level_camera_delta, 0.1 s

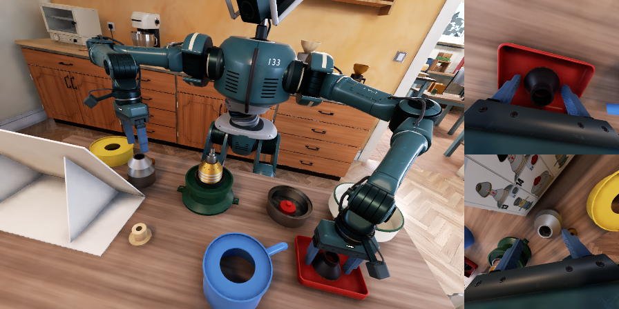R -237 340 526, 12 99 -13, -70 17 70, 79. L 292 462 275, 0 100 0, -98 0 17, 82. Base. Camera 481, 7 54 84, 99 -13 0

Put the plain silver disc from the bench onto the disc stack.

R501510500511500511505 L500501500 B500500500
